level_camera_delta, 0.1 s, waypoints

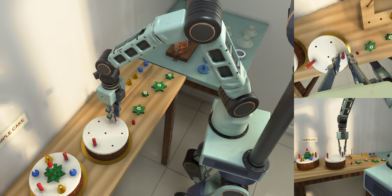R -124 910 699, -1 100 0, 52 1 86, 24. Camera 1018, 1 75 66, 100 -1 0

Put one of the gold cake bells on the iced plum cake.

R500490500500500500500
